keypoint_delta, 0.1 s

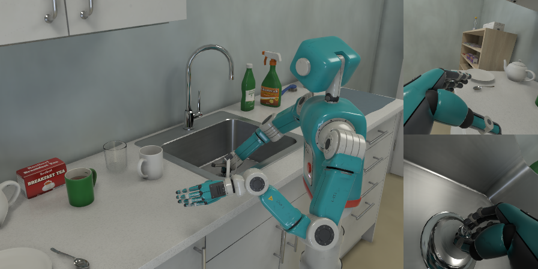R 88 832 1532, -19 96 23, 3 -22 97, 17, tips 10 17 82, 14 44 82, 3 45 83, -8 37 81, -18 39 72. L -32 526 883, -79 39 47, 57 21 79, 63, tips 10 8 81, 14 -69 82, 3 -70 83, -8 -70 80, -19 -69 68. Camera 857, 0 39 92, 100 0 0

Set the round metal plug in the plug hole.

R500497500500503490500498510t500493500i500507500m500507500r500511500l500512500 L500500500t500500500r500500500
